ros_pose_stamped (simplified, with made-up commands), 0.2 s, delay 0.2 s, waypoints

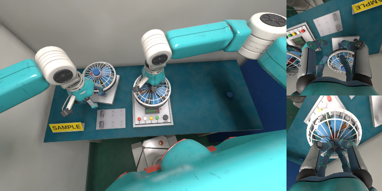R 394 -6 211, 2 -1 -100, 98 -20 2, 8, tips 0 -10 122, 12 0 122, 0 12 122, -10 0 122. L 404 239 222, 1 0 -100, -26 96 -1, 49, tips 0 31 123, 31 0 123, 0 -31 123, -31 0 123. Base. Camera 168 91 694, 37 -9 -93, -29 -96 -2
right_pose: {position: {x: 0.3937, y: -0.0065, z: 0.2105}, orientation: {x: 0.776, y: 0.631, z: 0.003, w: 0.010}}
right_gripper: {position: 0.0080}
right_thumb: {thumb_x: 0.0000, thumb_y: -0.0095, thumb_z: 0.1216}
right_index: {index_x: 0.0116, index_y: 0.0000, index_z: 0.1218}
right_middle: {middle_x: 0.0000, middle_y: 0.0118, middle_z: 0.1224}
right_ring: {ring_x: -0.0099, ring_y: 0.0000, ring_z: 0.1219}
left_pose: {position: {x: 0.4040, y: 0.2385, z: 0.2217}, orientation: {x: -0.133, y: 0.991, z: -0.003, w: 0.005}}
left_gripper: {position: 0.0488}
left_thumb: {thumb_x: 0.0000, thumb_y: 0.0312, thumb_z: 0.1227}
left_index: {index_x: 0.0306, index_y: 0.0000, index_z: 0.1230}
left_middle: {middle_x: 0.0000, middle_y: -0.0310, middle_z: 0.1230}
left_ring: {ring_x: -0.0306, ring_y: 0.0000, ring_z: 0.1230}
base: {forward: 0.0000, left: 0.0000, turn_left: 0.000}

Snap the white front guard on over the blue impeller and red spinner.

right_pose: {position: {x: 0.3937, y: -0.0065, z: 0.1985}, orientation: {x: 0.777, y: 0.629, z: 0.002, w: 0.006}}
right_gripper: {position: 0.0000}
right_thumb: {thumb_x: 0.0010, thumb_y: 0.0164, thumb_z: 0.1008}
right_index: {index_x: -0.0274, index_y: 0.0020, index_z: 0.0823}
right_middle: {middle_x: 0.0020, middle_y: -0.0276, middle_z: 0.0829}
right_ring: {ring_x: 0.0261, ring_y: 0.0020, ring_z: 0.0874}
left_pose: {position: {x: 0.4038, y: 0.2375, z: 0.2214}, orientation: {x: -0.133, y: 0.991, z: -0.002, w: 0.005}}
left_gripper: {position: 0.0489}
left_index: {index_x: 0.0307, index_y: 0.0000, index_z: 0.1229}
left_middle: {middle_x: 0.0000, middle_y: -0.0312, middle_z: 0.1230}
left_ring: {ring_x: -0.0307, ring_y: 0.0000, ring_z: 0.1230}
base: {forward: -0.0003, left: 0.0000, turn_left: 0.000}
